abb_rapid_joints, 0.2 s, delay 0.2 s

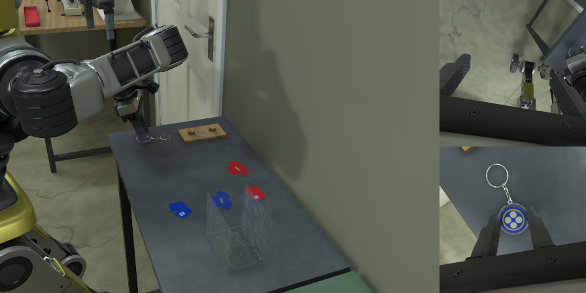R joints 94 -13 -118 82 -96 75 -46, 404 73 20, 25 -21 -95, -62 -78 1, 36. L joints -30 130 36 104 123 -81 34, 413 299 261, 0 0 -100, 0 -100 0, 110. Torso joints 405. Base. Camera -170 -888 672, 57 63 -53, 76 -65 4
T_ROB_R: MoveAbsJ [94.0,-12.5,-117.9,81.5,-95.5,75.3,-45.6], vmax, fine, tool0;
T_ROB_R: g_MoveTo 36.1;
T_ROB_L: MoveAbsJ [-30.4,129.9,35.9,103.6,122.6,-81.2,33.6], vmax, fine, tool0;
T_ROB_L: g_MoveTo 110.0;
Set_torso [405.0];
Set_base [0.0,0.0,0.0];

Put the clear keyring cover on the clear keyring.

T_ROB_R: MoveAbsJ [94.7,-12.1,-117.3,81.7,-95.0,75.7,-46.3], vmax, fine, tool0;
T_ROB_R: g_MoveTo 47.1;
